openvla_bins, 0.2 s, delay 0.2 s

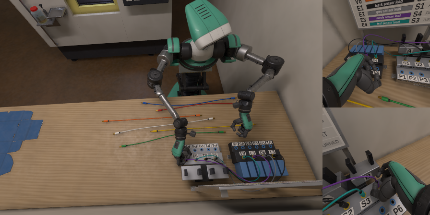R 144 298 855, 54 74 40, -69 66 -29, 9, tips 18 30 106, 18 64 107, 7 44 71, -10 41 64, -21 39 58. L 422 145 876, -34 66 67, -53 -72 45, 1, tips 18 -35 105, 19 -60 106, 6 -43 73, -9 -40 65, -21 -39 59. Base. Camera 1003, -5 -45 -89

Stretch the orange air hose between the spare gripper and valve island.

114 110 124 129 124 127 24 128 131 128 128 125 128 128 128 128 128 128 128 128 128 128 135 119 136 133 143 128 12 128 128 128 128 128 128 128 128 128 128 128 129 128 128 128 128 128 128
